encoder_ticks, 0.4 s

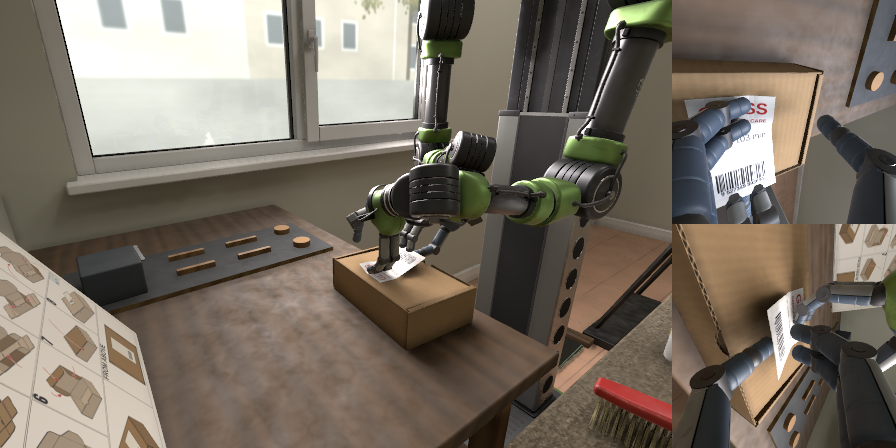R joints -54 -9 117 -13 -100 57, 407 13 109, 82 -10 -57, 57 -7 82, 14, tips 0 -17 146, 12 15 147, -12 14 146. L joints -11 8 94 68 -89 103, 490 -32 109, -3 -49 -87, -8 -87 49, 63, tips 0 41 145, 12 -39 146, -12 -39 146. Torso joints 659. Base. Camera 926 488 410, -54 -77 -34, -82 57 -2
1439,1941,3384,1895,909,2697,14,0,-17,146,12,15,147,-12,14,146,1923,2140,3116,2827,1040,3217,63,0,41,145,12,-39,146,-12,-39,146,659,0,0,2048

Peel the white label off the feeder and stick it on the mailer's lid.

1417,1932,3401,1893,894,2716,14,0,-16,145,12,15,147,-12,15,146,1929,2138,3089,2838,1043,3196,89,0,40,146,12,-68,144,-12,-63,146,658,0,0,2048
